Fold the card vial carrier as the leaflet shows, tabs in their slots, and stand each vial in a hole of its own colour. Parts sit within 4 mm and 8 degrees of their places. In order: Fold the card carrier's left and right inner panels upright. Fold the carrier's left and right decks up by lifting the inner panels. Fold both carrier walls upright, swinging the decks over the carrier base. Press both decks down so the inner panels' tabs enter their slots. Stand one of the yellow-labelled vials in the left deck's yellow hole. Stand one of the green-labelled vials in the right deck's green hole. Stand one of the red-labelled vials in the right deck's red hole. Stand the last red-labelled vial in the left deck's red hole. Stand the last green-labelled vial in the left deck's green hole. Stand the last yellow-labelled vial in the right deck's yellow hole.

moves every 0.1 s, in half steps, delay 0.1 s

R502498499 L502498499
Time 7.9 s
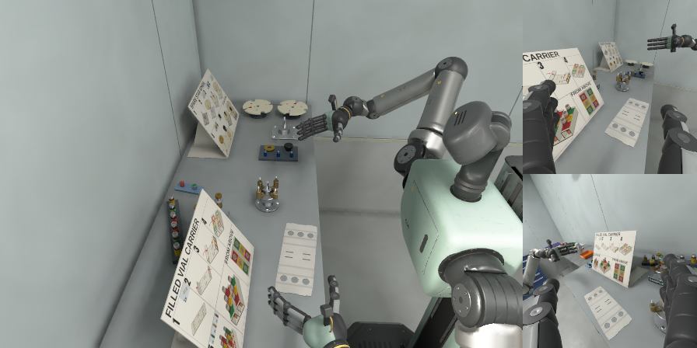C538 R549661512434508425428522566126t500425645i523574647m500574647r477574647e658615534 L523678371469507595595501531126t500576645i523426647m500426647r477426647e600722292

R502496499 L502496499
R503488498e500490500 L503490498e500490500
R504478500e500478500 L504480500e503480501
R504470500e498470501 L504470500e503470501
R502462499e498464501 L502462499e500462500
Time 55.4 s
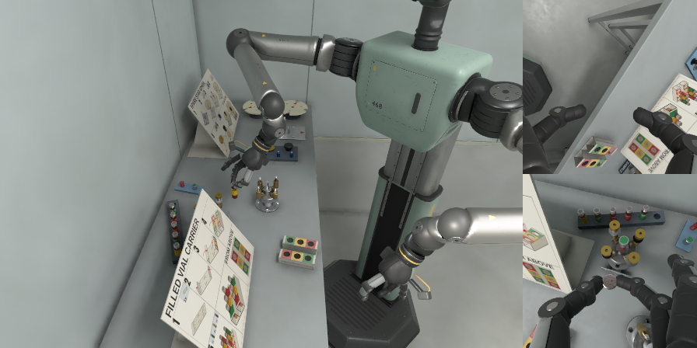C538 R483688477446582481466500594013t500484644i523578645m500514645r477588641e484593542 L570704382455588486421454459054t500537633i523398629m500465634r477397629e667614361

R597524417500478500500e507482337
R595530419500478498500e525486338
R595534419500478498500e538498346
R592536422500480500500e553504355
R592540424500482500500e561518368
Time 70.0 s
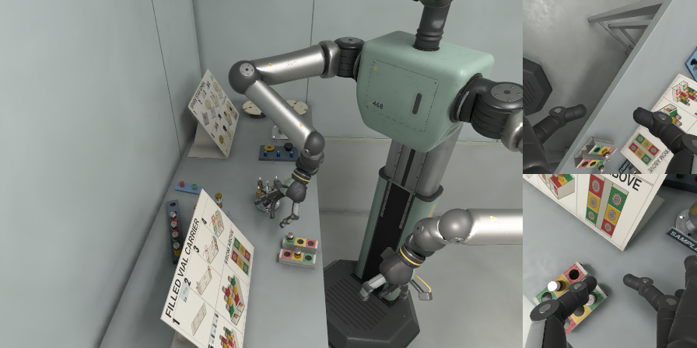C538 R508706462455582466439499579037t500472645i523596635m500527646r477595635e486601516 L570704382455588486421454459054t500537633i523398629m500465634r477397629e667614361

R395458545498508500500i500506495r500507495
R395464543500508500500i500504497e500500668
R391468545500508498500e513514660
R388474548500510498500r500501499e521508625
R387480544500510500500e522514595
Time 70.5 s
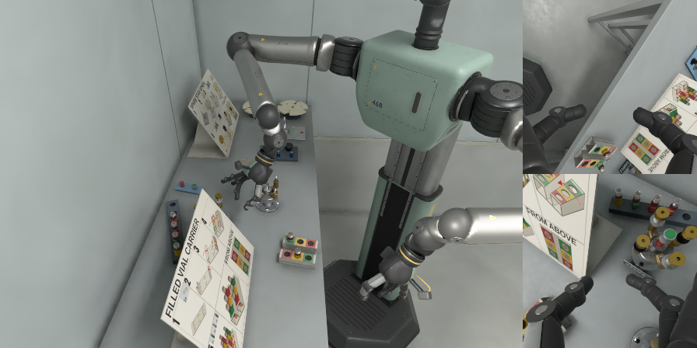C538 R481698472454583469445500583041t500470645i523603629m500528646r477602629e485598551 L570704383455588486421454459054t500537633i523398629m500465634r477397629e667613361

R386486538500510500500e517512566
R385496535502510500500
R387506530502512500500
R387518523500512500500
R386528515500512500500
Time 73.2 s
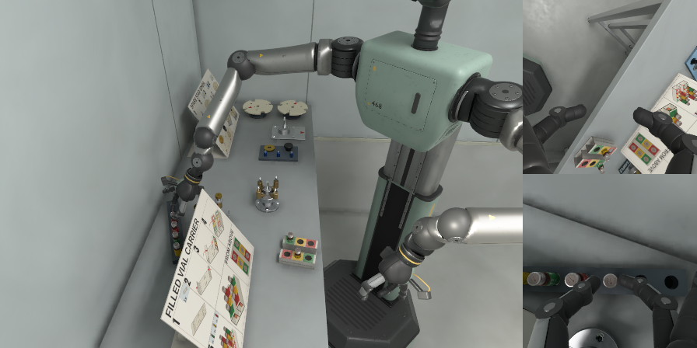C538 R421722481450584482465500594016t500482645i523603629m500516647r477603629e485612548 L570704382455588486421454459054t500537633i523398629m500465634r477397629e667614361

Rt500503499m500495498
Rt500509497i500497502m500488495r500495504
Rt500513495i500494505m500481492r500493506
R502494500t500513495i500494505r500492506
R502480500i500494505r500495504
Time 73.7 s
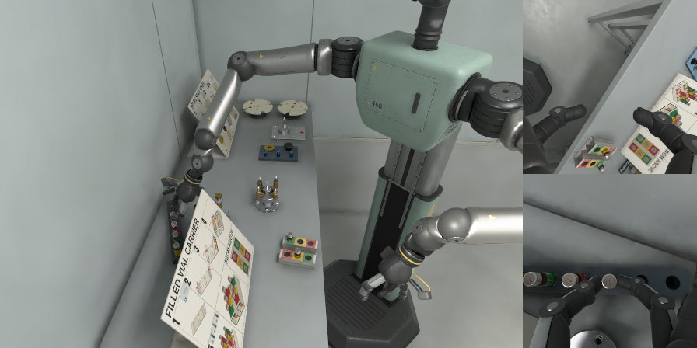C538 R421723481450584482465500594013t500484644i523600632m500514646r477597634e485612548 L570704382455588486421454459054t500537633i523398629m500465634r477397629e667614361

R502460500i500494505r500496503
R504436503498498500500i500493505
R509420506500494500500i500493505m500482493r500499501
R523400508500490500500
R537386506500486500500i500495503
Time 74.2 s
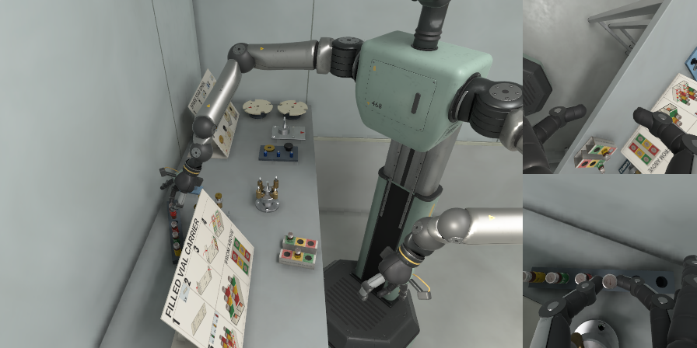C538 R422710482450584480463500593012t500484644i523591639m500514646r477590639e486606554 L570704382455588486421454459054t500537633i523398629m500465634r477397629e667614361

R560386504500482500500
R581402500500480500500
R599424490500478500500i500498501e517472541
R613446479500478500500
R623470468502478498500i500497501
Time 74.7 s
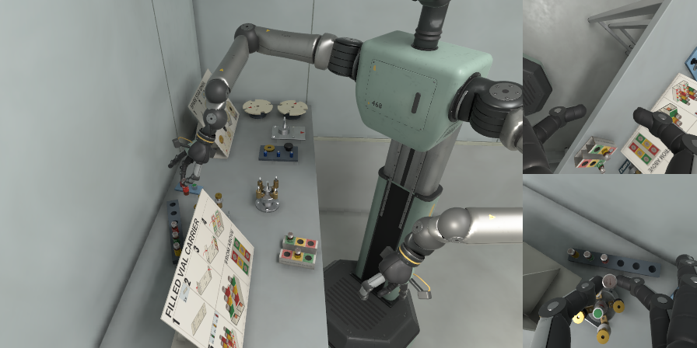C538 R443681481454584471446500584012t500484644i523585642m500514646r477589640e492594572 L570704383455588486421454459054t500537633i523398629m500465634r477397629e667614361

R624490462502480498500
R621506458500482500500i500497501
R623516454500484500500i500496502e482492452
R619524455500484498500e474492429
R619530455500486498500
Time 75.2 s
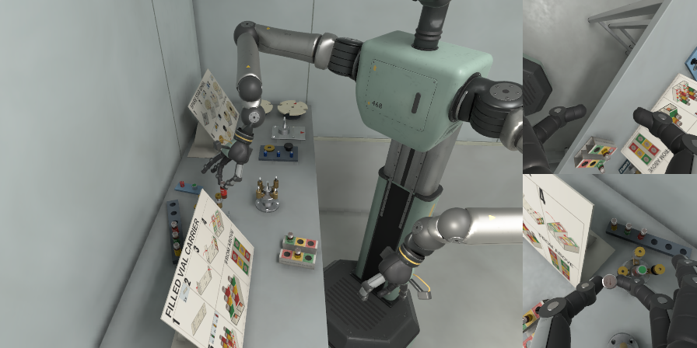C538 R473680471459584464434499575012t500484644i523581644m500514646r477589640e490593567 L570704382455588486421454459054t500537633i523398629m500465634r477397629e667614361

R617534455500486500500
R617538457500486500500
R618544459500488498500
R616546463500490498500e496526353
R615548467500490500500e513532340
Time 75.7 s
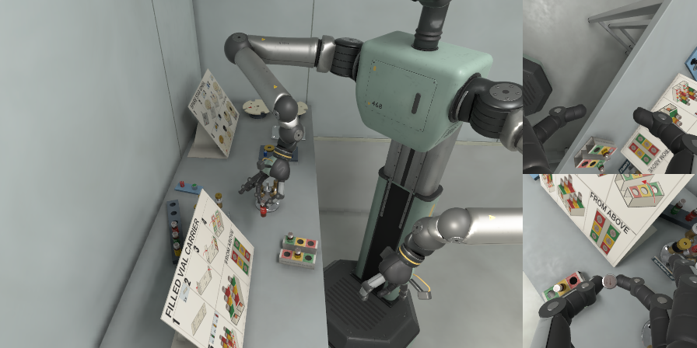C538 R505691459464584460425500566012t500484644i523579645m500514646r477589640e484596537 L570704382455588486421454459054t500537633i523398629m500465634r477397629e667614361

R614548473500490500500e529542341
R607548478500490500500e546544350
R598548484500492500500e564530351
R574544494500494500500e557528392
R551540498500494500500e536534443
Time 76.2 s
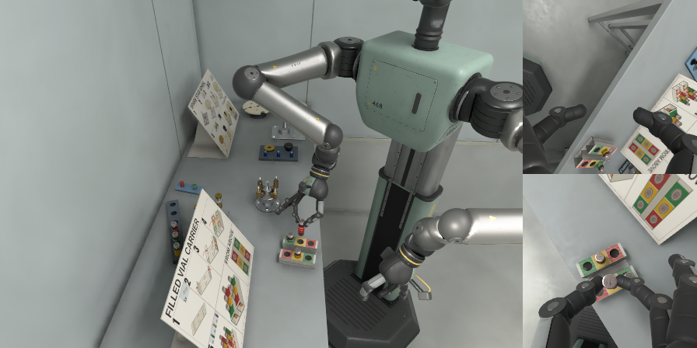C538 R535704452468584457419499558012t500484644i523579645m500514646r477589640e495606494 L570704382455588486421454459054t500537633i523398629m500465634r477397629e667614361

R526534502e513532482
R507528505e497524504
R499516506e494510509
hold
hold
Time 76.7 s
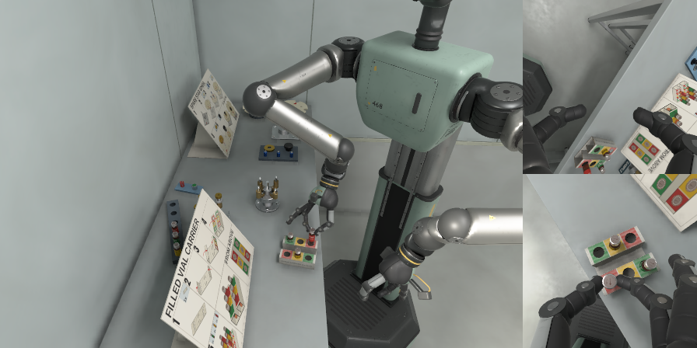C538 R542713452470584456417499556012t500484644i523579645m500514646r477589640e500613487 L570704382455588486421454459054t500537633i523398629m500465634r477397629e666614361

hold
hold
hold
R501498506
hold
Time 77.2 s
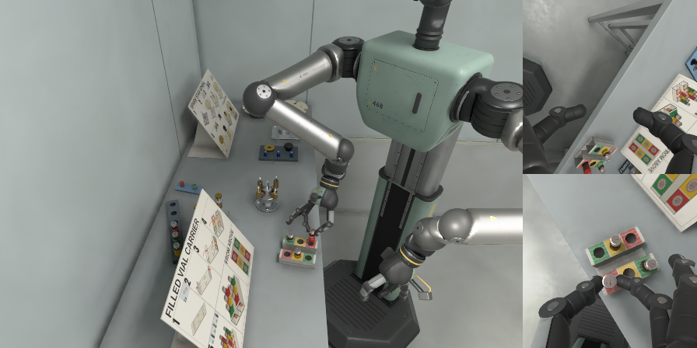C538 R542713451470584456417499556012t500484644i523579645m500514646r477589640e500613487 L570704382455588486421454459054t500537633i523398629m500465634r477397629e667614361

hold
hold
R501500504
R501500506
R501504506
R501510504
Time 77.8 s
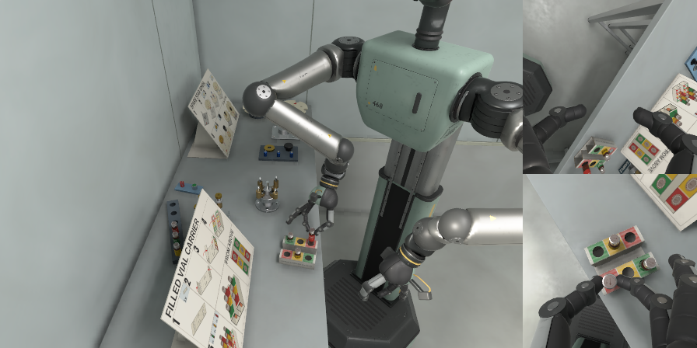C538 R542713452470584456417499556012t500484644i523579645m500514646r477589640e500613487 L570704382455588486421454459054t500537633i523398629m500465634r477397629e667614361

R502512502
R502512502
R502518502
R500524502
R500524502
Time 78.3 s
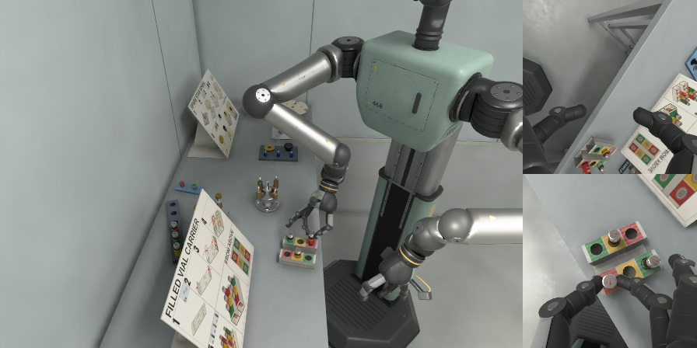C538 R542718452469584456417499556012t500484644i523579645m500514646r477589640e499616488 L570704382455588486421454459054t500537633i523398629m500465634r477397629e667614361

R501522504
R502516502e494512513
R502512502e491514517
Re494508511
hold
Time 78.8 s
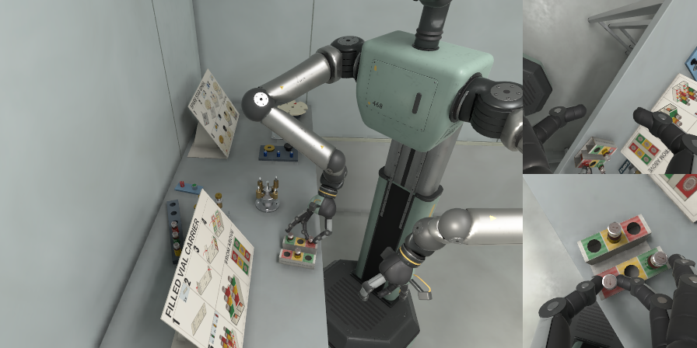C538 R542723452469584456417499556012t500484644i523579645m500514646r477589640e498620491 L570704382455588486421454459054t500537633i523398629m500465634r477397629e667614361

hold
hold
hold
hold
hold
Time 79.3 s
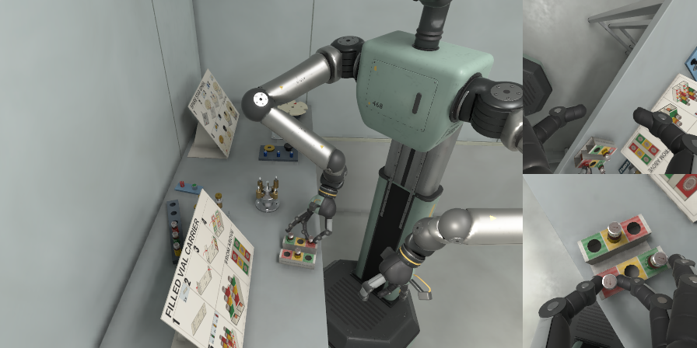C538 R542723452470584456417499556012t500484644i523579645m500514646r477589640e498620492 L570704382455588486421454459054t500537633i523398629m500465634r477397629e667614361

hold
hold
hold
hold
hold
hold
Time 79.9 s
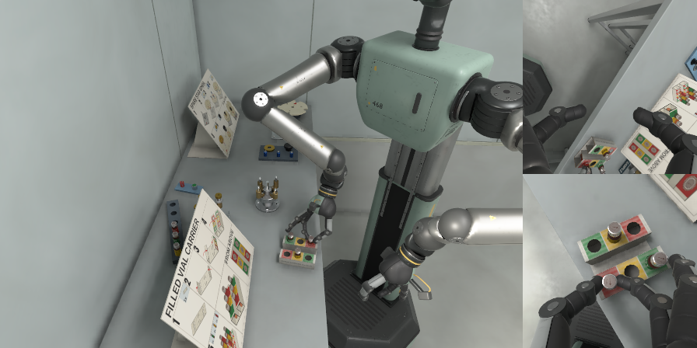C538 R542723452470584456417500556012t500484644i523579645m500514646r477589640e498620492 L570704382455588486421454459054t500537633i523398629m500465634r477397629e667614361

hold
Rt500509496i500499500m500486494
R501500504t500504499m500494498
Rt500499500i500501500m500500501
R502496502i500501500m500501500
R502482502t500499500
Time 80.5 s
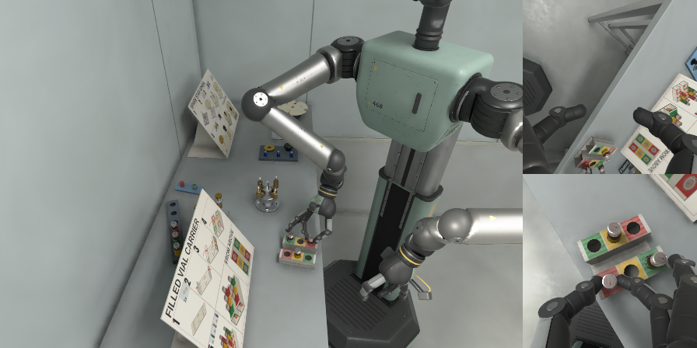C538 R542723452470584456417499556015t500483644i523579645m500516647r477589640e498620492 L570704382455588486421454459054t500537633i523398629m500465634r477397629e667614361

R499466504t500499500m500500499
R488454508500504500500t500497500m500502500
R473448516500508498500t500493500i500506497m500507500r500504497
R442450531503510496500t500489500i500513492m500511500r500507495
R411454548503514496500t500490500i500517489m500511500r500510492
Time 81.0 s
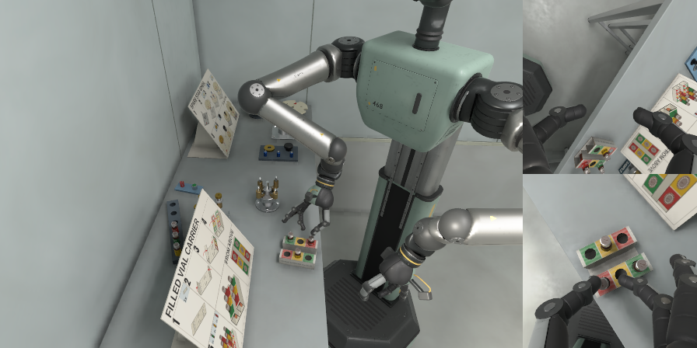C538 R537712454469585458419500559023t500479645i523582644m500520646r477591639e496615494 L571704382455588486421454459054t500537633i523398629m500465634r477397629e667614361

R397460558503516496500i500516489m500507500
R394464561503516496500t500496500i500511492
R391468559503514496500i500507494r500504497
R391470555503514496500i500504496r500503498e501488677
R385472554503516496500r500504497e516510667
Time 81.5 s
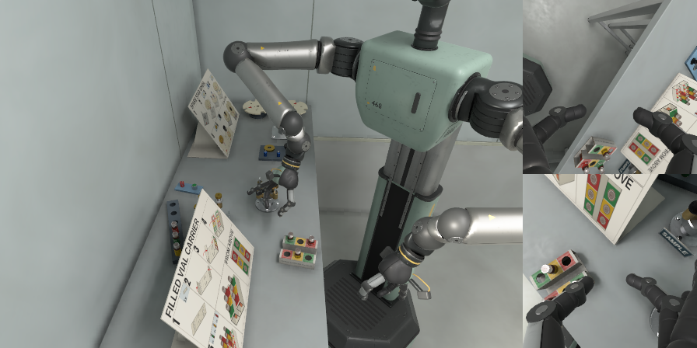C538 R504702470466588466430501571041t500470645i523601631m500528647r477598634e484600545 L570704382455588486421454459054t500537633i523398629m500465634r477397629e667614361

R384474549503516496500r500504496
R379474544503516496500r500504496
R379474534503516496500
R378476524505516497500r500502498
R376478516505514497500
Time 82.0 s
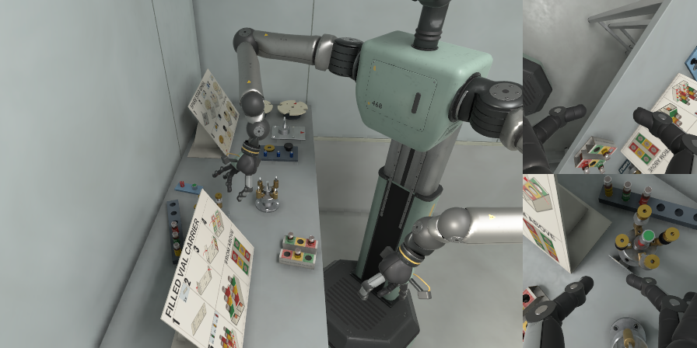C538 R474696480465590473440501580041t500470645i523602629m500528647r477599633e489599567 L570704383455588486421454459054t500537633i523398629m500465634r477397629e667614361

R378482504503514496500
R374486491502516498500r500503498e484486453
R380500476504514499500
R382516464504512499500r500504496
R401546459502510498500r500504497
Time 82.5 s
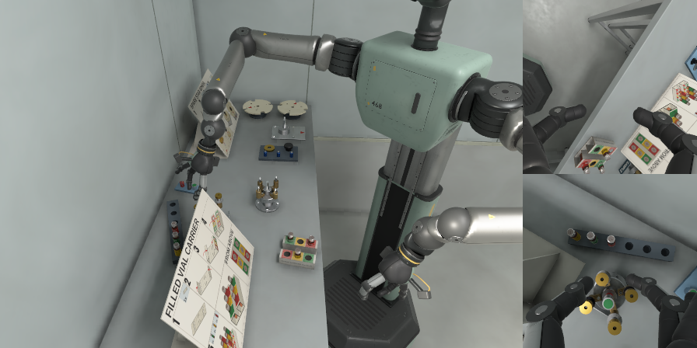C538 R439694477466592480451501587041t500470645i523602629m500528647r477599632e487596559 L570704383455588486421454459054t500537633i523398629m500465634r477397629e667614361

R426568459502510500500
R456580472
R482576487500504500500
R496560497
R502540500
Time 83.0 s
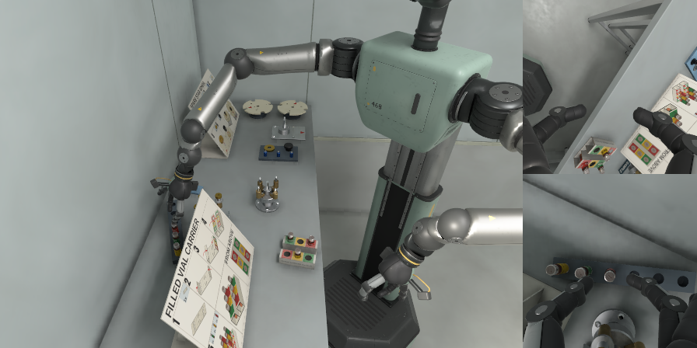C538 R424714469466593484457500590041t500470645i523602629m500528647r477602629e484608536 L570704382455588486421454459054t500537633i523398629m500465634r477397629e667614361

R504520503
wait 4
R502498500
hold
hold
hold
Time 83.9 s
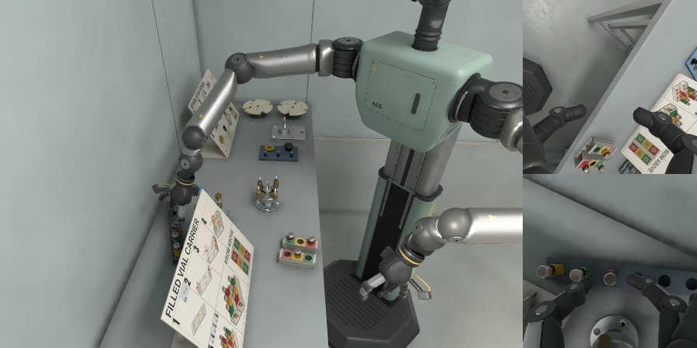C538 R424717469466592484457500590041t500470645i523602629m500528647r477602629e484609536 L570704382455588486421454459054t500537633i523398629m500465634r477397629e667614361

R504508501t500503500i500501500m500497500
R506518501t500507500m500493500
R504520503t500510500m500490500
R502514502t500512500i500499501m500489500
R502512502t500512500m500489500
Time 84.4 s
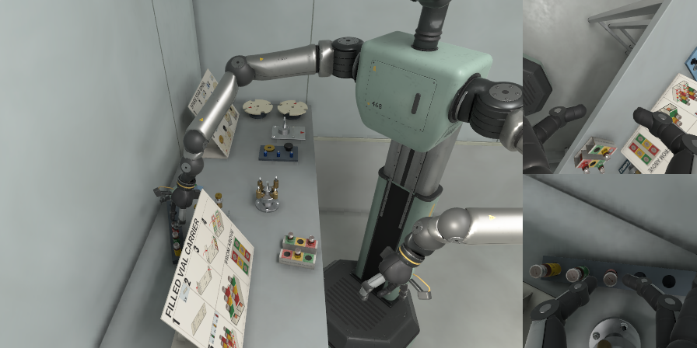C538 R425721469466592484457500590024t500478645i523603629m500520647r477602629e484612534 L570704382455588486421454459054t500537633i523398629m500465634r477397629e667614361

R502510502t500503499i500499501m500495498r500499500
R502506502t500501500m500499500r500501500
Rt500503499m500494498r500500501
Rt500509497i500497503m500487496r500497503
Rt500513495i500494505m500481492r500494505
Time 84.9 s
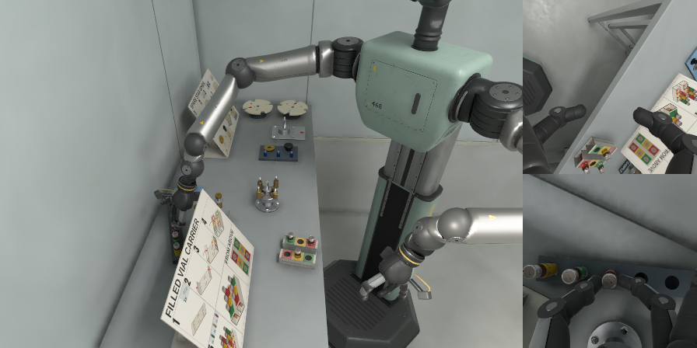C538 R425722469466592484457500590015t500483645i523602630m500515646r477603629e484613534 L570704382455588486421454459054t500537633i523398629m500465634r477397629e667614361

R502494500i500492506r500492507
R502478500i500493505r500493505
R502458502i500494505r500495503
R503438505i500493504r500496503
R509420508i500493504r500494504
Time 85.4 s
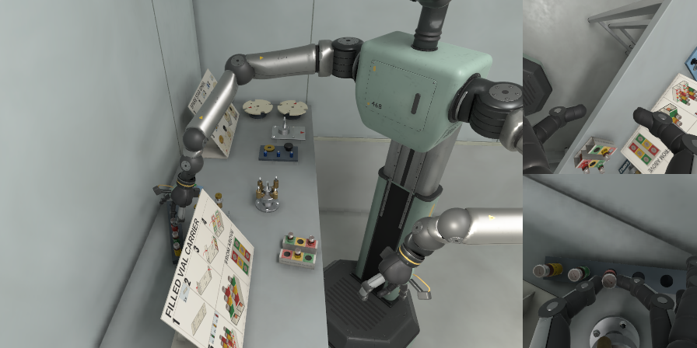C538 R425715470465592483457500590013t500484644i523592638m500514646r477590639e484608537 L570704382455588486421454459054t500537633i523398629m500465634r477397629e667614361

R517398519i500493504r500494504e500442538
R530386529i500493504r500498501e505436554
R550392539i500493504r500499500
R571404547
R593424536500498500500i500495502r500497501
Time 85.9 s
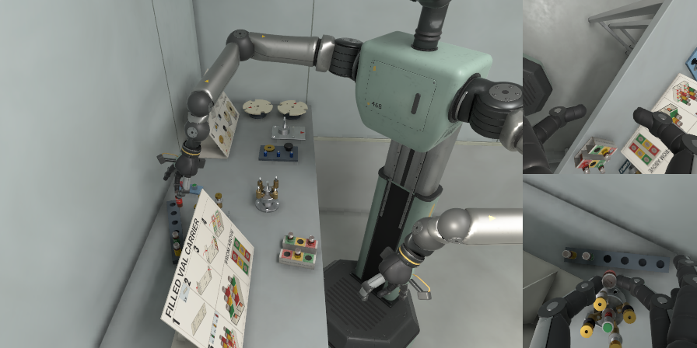C538 R433689477465592483457500590013t500484644i523582643m500514646r477586642e485595551 L570704382455588486421454459054t500537633i523398629m500465634r477397629e667614361

R612452521r500495502
R624478499
R623502478r500495503e495490481
R623518458502498498500e485490445
R614526448e481496422
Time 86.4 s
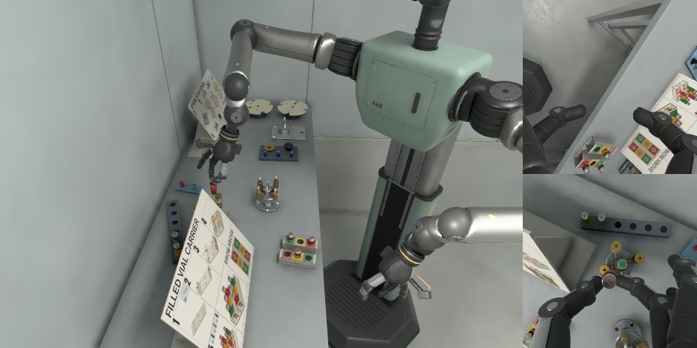C538 R464681477465592483456500590013t500484644i523578645m500514646r477580644e488591561 L570704383455588486421454459054t500537633i523398629m500465634r477397629e667614361

R611534442e480502399
R606538437e485506386
R607542433r500501499e491518371
R603546432500498498500e502526367
R599548430e518512357
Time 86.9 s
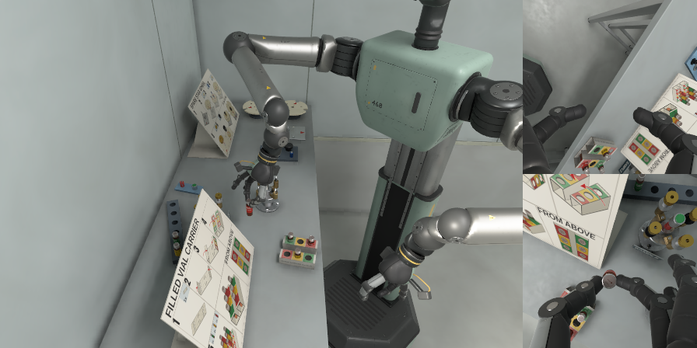C538 R494691460465592483455499589013t500484644i523578645m500514646r477579645e484592532 L570704382455588486421454459054t500537633i523398629m500465634r477397629e667614361

R594550433r500499500e533510355
R590550438e540524369
R580550449
R561548464
R538542480
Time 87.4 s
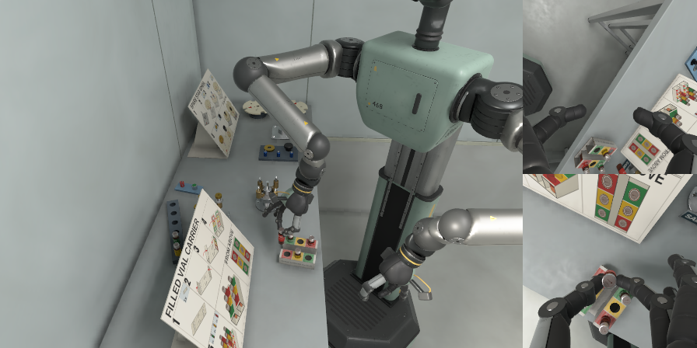C538 R519707442466593484455499589013t500484644i523578645m500514646r477578645e495601493 L571704382455588486421454459054t500537633i523398629m500465634r477397629e667614361

R517536493
R506528501
R502514502
hold
hold
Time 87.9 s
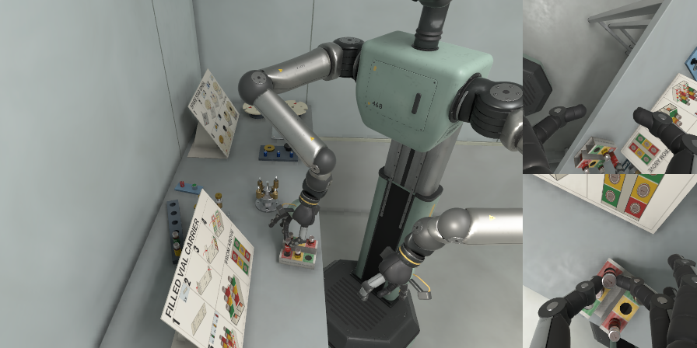C538 R522713441466593483455500589013t500484644i523578645m500514646r477578645e497606490 L570704382455588486421454459054t500537633i523398629m500465634r477397629e667614361

hold
R499498504
hold
R497498504
R497498504
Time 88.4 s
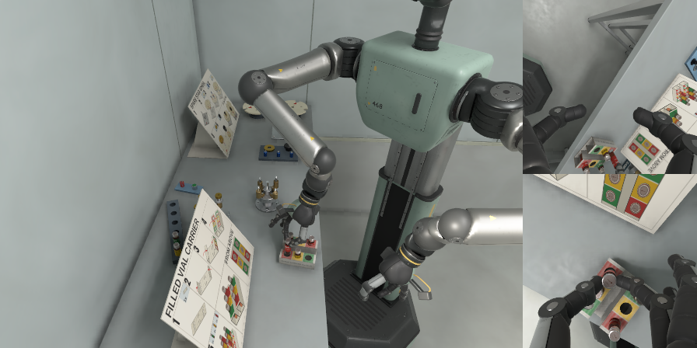C538 R522713441466593483455500589013t500484644i523578645m500514646r477578645e497606490 L570704382455588486421454459054t500537633i523398629m500465634r477397629e667614361

hold
R499500504
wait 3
R502500500
R500506500
R500512502
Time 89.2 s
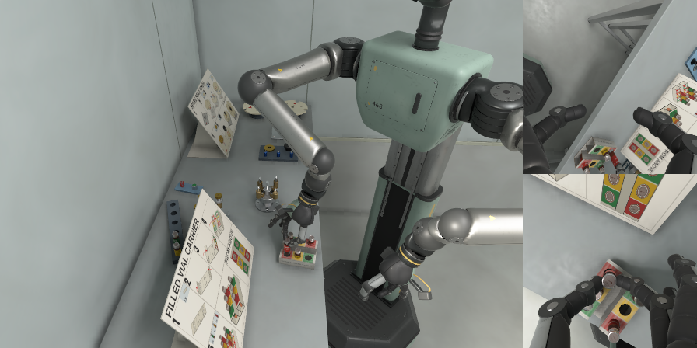C538 R521714441466593483455500589013t500484644i523578645m500514646r477578645e497606490 L570704382455588486421454459054t500537633i523398629m500465634r477397629e667614361

R501518504
R501522504498500502500
R500526502
R502528502
R502522502
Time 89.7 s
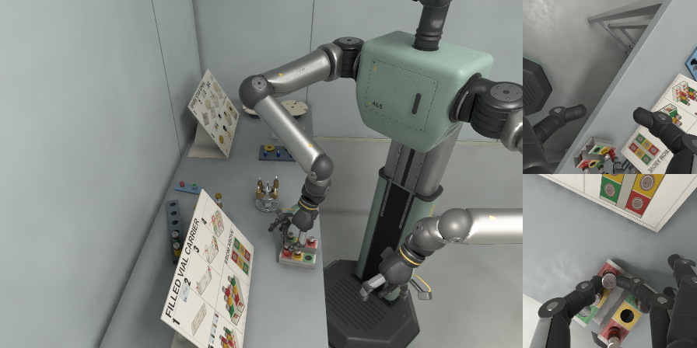C538 R521720441465592483455500589012t500484644i523578645m500514646r477578645e498611490 L570704382455588486421454459054t500537633i523398629m500465634r477397629e667614361

R501516504
hold
hold
Rt500509497m500487495
R500500502t500503499m500495499
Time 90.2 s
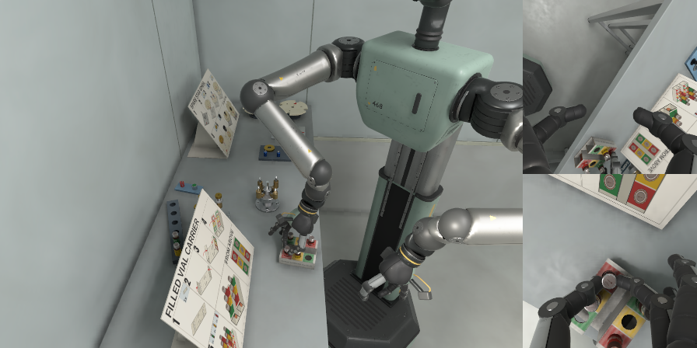C538 R521723441465592482455500589012t500484644i523578645m500514646r477578645e498613490 L570704382455588486421454459054t500537633i523398629m500465634r477397629e667614361

R500498502t500499500m500501500
R501494504
R501480504t500499500
R497466504t500499500m500500499
R487458506t500497500m500502500
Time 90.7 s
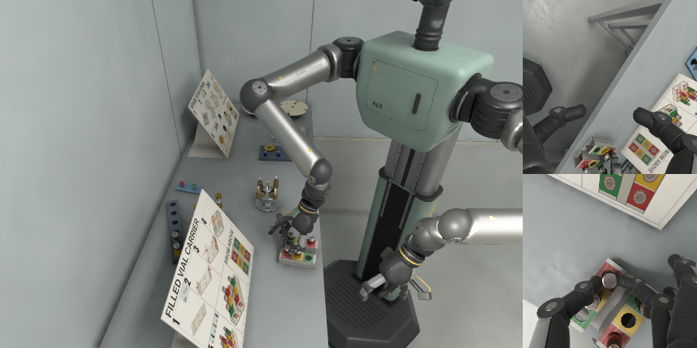C538 R521720441465592483455500589016t500482644i523578645m500516646r477578645e497610490 L570704382455588486421454459054t500537633i523398629m500465634r477397629e667614361

R471454513500498498500t500492500i500508496m500508500r500508496
R439454534t500489500i500514492m500512500r500516491
R415458557500496500500t500490500i500514492m500511500r500517490
R408462574500496498500i500513492r500516490e456456616
R407462584500496498500i500510493r500510492
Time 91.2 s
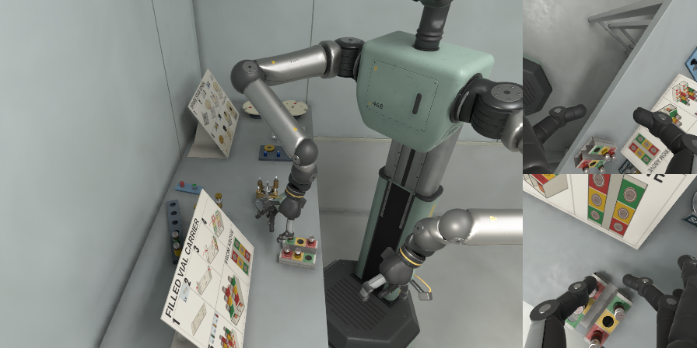C538 R506709450466593482453500588037t500472645i523591638m500527646r477593637e487598512 L570704382455588486421454459054t500537633i523398629m500465634r477397629e667614361

R411464584500496500500i500509494r500507494
R410464588502496500500i500507495
R410466586500496498500r500503498e503502651
R405468583500496498500i500502498
R396474574502496500500
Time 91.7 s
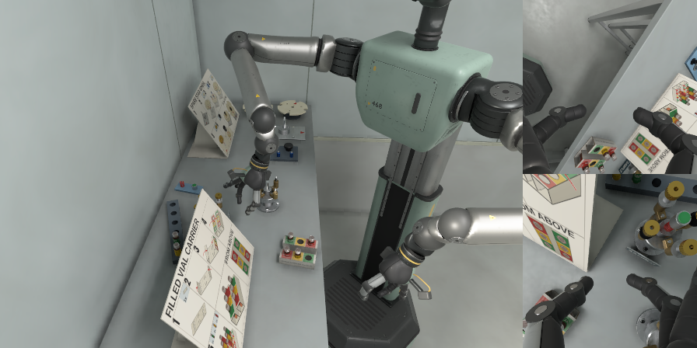C538 R480699473469593481450500586041t500470645i523602630m500529646r477603629e485595552 L570704382455588486421454459054t500537633i523398629m500465634r477397629e667614361

R387478558502494500500i500502498
R384488525500494498500i500503497
R381500494500494498500
R385516460502494500500e480502428
R398530434502496500500
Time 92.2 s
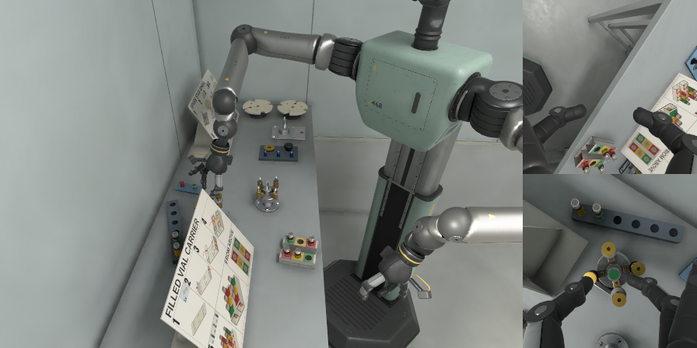C538 R448697480471594480445501583041t500470645i523600631m500529646r477602629e486595556 L570704383455588486421454459054t500537633i523398629m500465634r477397629e667614361

R414540419
R431550417500498502500
R451554431500496502500
R470556448
R488548474
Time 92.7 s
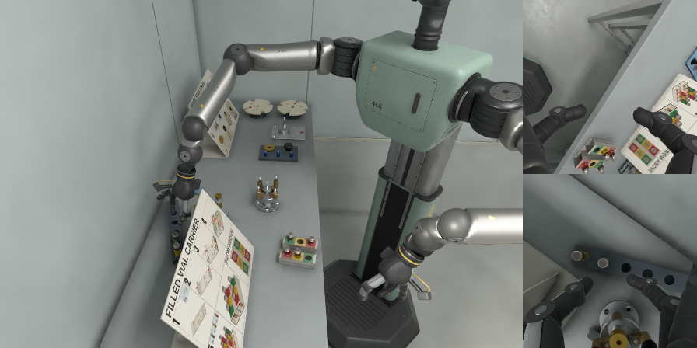C538 R429708461472594480442500582041t500470645i523600631m500529646r477602629e484602532 L570704382455588486421454459054t500537633i523398629m500465634r477397629e667614361

R499536492
R502516500
hold
hold
hold
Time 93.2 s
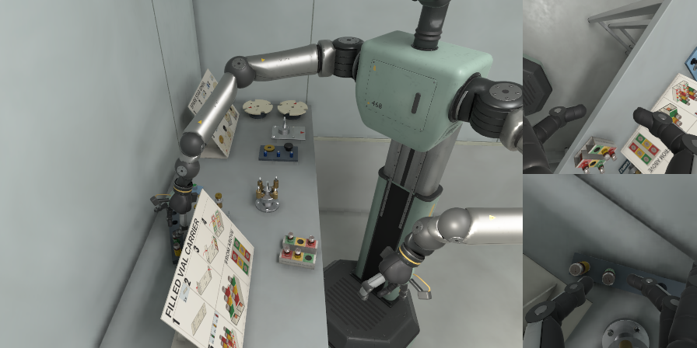C538 R427716458472594480442500582041t500470645i523600631m500529646r477602629e485608525 L570704383455588486421454459054t500537633i523398629m500465634r477397629e667614361

hold
hold
R504498501
R506498499
hold
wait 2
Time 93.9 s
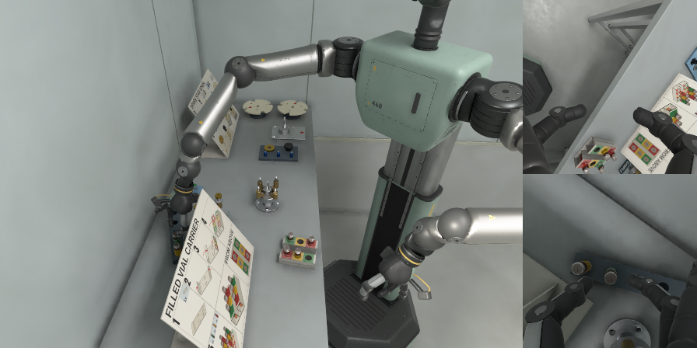C538 R428716457472594480442500582041t500470645i523600631m500529646r477602629e485608525 L570704382455588486421454459054t500537633i523398629m500465634r477397629e667614361

R502508502t500503500i500502498m500498500
R501518504t500506500m500494500
R501520504t500510500m500491500
R502514502t500511500m500489500
R502512502t500511500m500489500
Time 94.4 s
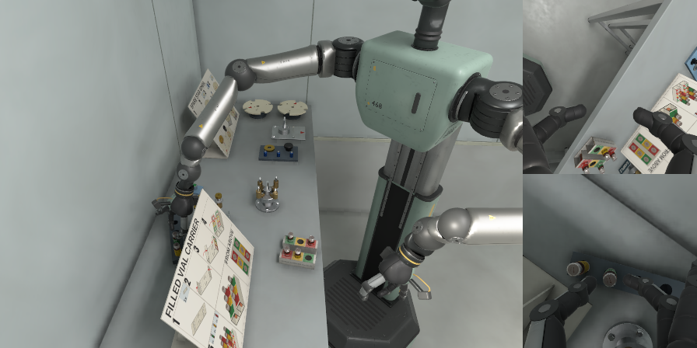C538 R428721457472594480442500582026t500477645i523599632m500521646r477602629e485611524 L570704382455588486421454459054t500537633i523398629m500465634r477397629e667614361

R502510502t500501500m500499500
R502506502t500505499i500502498m500493498r500499501
Rt500499500i500503497m500499500r500500499
Rm500497501
Rt500502499m500498499r500500499
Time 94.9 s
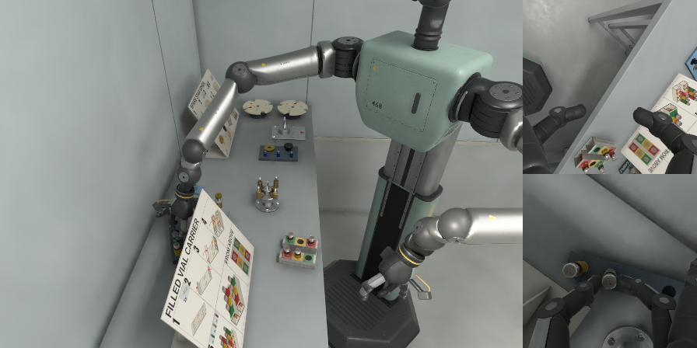C538 R428722457472594480442500582016t500482645i523599633m500516646r477601631e485612523 L570704382455588486421454459054t500537633i523398629m500465634r477397629e667614361

Rt500507498i500501499m500490496r500499500
R502496502t500512496i500497502m500484493r500497502
R502492502t500512496i500495504m500484493r500495504
R502478502t500512496i500495504m500484493r500496503
R504462503i500497502m500483493r500497502
